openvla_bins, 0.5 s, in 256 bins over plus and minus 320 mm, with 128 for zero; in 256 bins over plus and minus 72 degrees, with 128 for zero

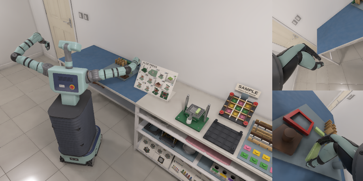R -69 -230 2257, -3 79 61, -59 -50 63, 67, tips 13 1 105, 20 80 106, 6 80 105. L -959 -453 2071, -3 79 61, -22 59 -78, 1, tips 13 -29 104, 13 -49 105, 6 -37 62. Base. Camera 1240, 3 -79 -61

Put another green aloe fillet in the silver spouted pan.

128 125 126 128 128 128 164 128 128 128 128 128 128 128 128 128 128 128 128 128 128 128 3 128 128 128 128 128 128 128 128 128 128 128 128
